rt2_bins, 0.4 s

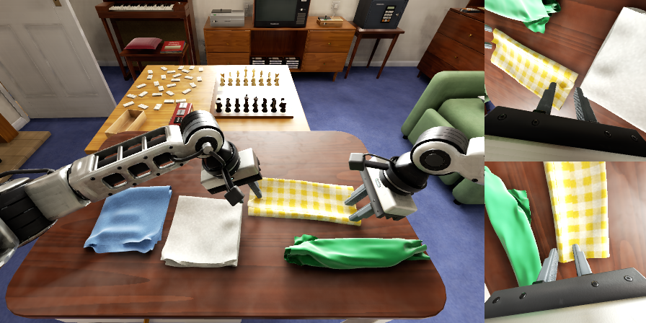R 392 -251 845, 11 24 -96, 99 -3 10, 28. L 420 -15 860, 9 -39 -92, -5 92 -39, 34. Base. Head 0 46. Camera 121 0 1277, 70 0 -72, 0 -100 0

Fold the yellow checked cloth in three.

0 130 131 130 134 133 124 190 134 129 126 131 170 222 176 128 128 128 128 128
